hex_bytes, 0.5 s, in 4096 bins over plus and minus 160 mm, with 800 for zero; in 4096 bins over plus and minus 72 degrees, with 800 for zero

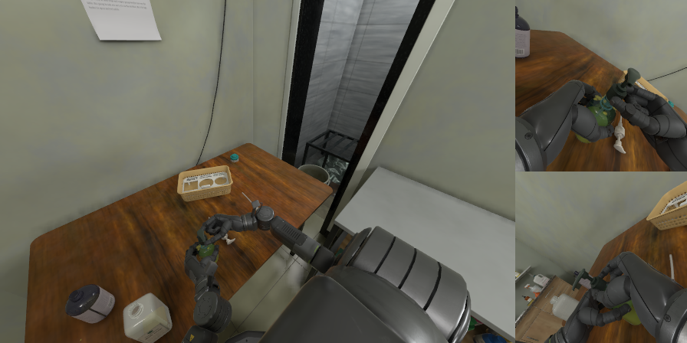R -170 536 303, -64 8 -77, -77 -2 64, 11, tips 15 29 124, 16 66 125, 6 45 63, -10 43 55, -22 42 50. L -174 598 308, 15 42 90, 99 0 -17, 47, tips 16 -13 124, 20 -74 125, 4 -77 125, -13 -78 121, -27 -88 110. Base. Head -42 38. Camera 674, 1 63 78, 100 -1 0

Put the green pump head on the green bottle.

7877F480F8027EB810FFF800800800800800800800800800800800800800800800800800800800800800A82800800800800800800800800800800800800800800800800800800800800
